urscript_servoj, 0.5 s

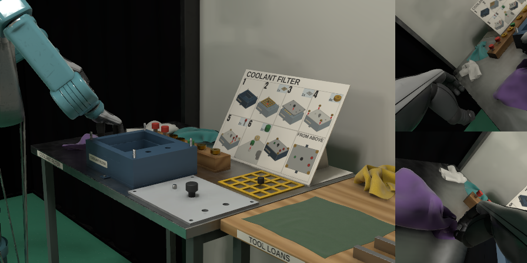R joints 28 34 -68 108 0 -69 69, 405 -123 29, 3 1 -100, 100 6 3, 0, tips 16 41 122, 20 56 124, 4 56 123. L joints 20 31 -36 128 14 -86 38, 417 150 167, 6 -1 -100, -98 18 -6, 52, tips 15 -14 125, 21 -80 125, 4 -81 125. Torso joints 417. Base. Camera -447 -1663 511, 60 76 -24, 79 -62 0
servoj([0.4923, 0.5930, -1.1796, 1.8785, 0.0051, -1.2062, 1.2011]) # right
rq_move(255) # right
set_thumb([0.016, 0.041, 0.122]) # right
set_index([0.020, 0.056, 0.124]) # right
set_middle([0.004, 0.056, 0.123]) # right
servoj([0.3492, 0.5496, -0.6357, 2.2349, 0.2365, -1.4971, 0.6600]) # left
rq_move(118) # left
set_thumb([0.015, -0.014, 0.125]) # left
set_index([0.021, -0.080, 0.125]) # left
set_middle([0.004, -0.081, 0.125]) # left
set_torso([0.417])
set_base([0.000, 0.000, 0.0000])

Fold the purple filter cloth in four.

servoj([0.5065, 0.6036, -1.1637, 1.9322, 0.0337, -1.2556, 1.1825]) # right
rq_move(254) # right
set_thumb([0.017, 0.050, 0.119]) # right
set_index([0.020, 0.048, 0.121]) # right
set_middle([0.004, 0.055, 0.123]) # right
rq_move(117) # left
set_thumb([0.015, -0.013, 0.125]) # left
